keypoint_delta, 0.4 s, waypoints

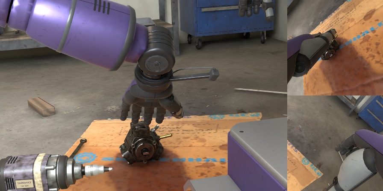R 395 140 1377, 0 100 0, -16 0 99, 168, tips 26 -19 216, 37 183 218, 7 183 219, -22 184 213, -49 181 180. L 12 462 964, -7 99 -7, 7 -7 -100, 52, tips 97 -182 130, 47 -251 169, 10 -268 179, -31 -253 170, -70 -215 149. Camera 598, -2 30 96, 100 6 0

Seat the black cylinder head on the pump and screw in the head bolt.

R500500500t500500500i500500500m500500500r500500500l500500500 L495502518502499499501502489t500500500i500500500m496502503r500500500l500501500
